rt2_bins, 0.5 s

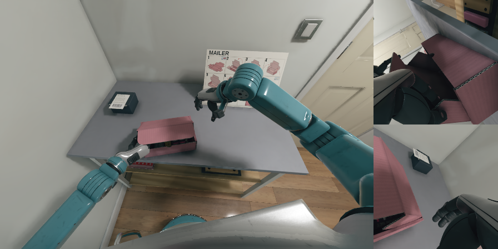R 482 -161 190, 5 -7 -100, 88 48 1, 64, tips 15 7 125, 21 86 126, 4 86 125. L 471 112 116, 97 2 -24, -2 100 -1, 0, tips 16 -40 123, 20 -52 124, 4 -54 125. Base. Camera 134 -15 581, 61 -12 -78, -19 -98 0

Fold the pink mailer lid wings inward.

0 119 179 133 176 156 86 85 128 128 128 128 128 128 128 128 128 128 128 128 128 128 128 255 128 128 128 128 128 128 128 128 128 128 128 128
